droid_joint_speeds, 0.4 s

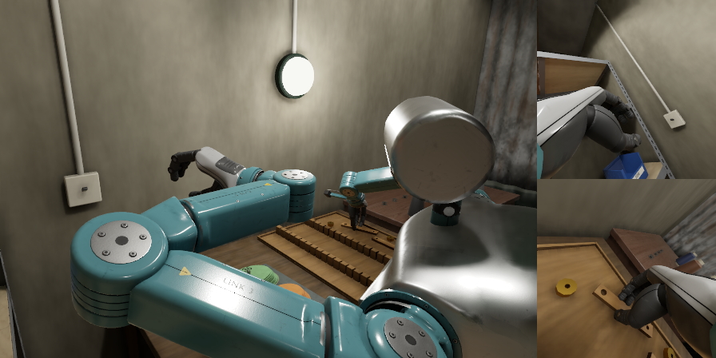R joints 108 68 -122 67 63 -72 101, 487 -668 23, 0 -2 -100, -2 -100 2, 17, tips 15 31 124, 24 62 126, 6 63 125. L joints 120 33 -83 136 22 -115 100, 506 124 392, 83 5 -55, -53 -25 -81, 31, tips 15 -24 124, 24 -70 125, 6 -70 125. Torso joints 265. Base. Camera -5 571 614, 56 -77 -30, -81 -59 0

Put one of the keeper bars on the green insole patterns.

[0.29, 0.24, 0.11, 0.47, -0.19, -0.13, -0.34, 0.98, 0.000, 0.000, 0.000, 0.000, 0.000, 0.000, 0.000, 0.000, 0.000, 0.00, 0.00, 0.00, 0.00, 0.00, 0.00, 0.00, 0.67, 0.000, 0.000, 0.000, 0.000, 0.000, 0.000, 0.000, 0.000, 0.000, 0.000, 0.000, 0.000, 0.000]
